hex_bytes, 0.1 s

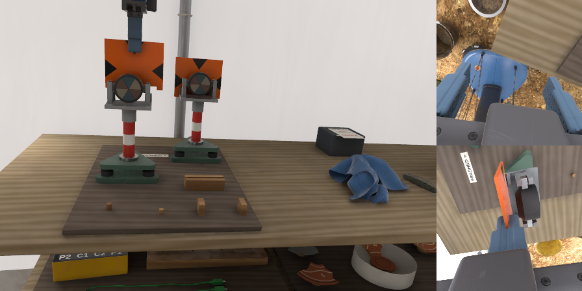R -185 35 805, 0 100 0, 17 0 -99, 3. L -423 123 533, 0 100 0, 92 0 38, 94. Base. Camera 348, 2 30 95, 100 -8 0

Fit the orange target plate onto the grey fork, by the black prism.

7EE802808800800800FFF800800800800800800000800800800
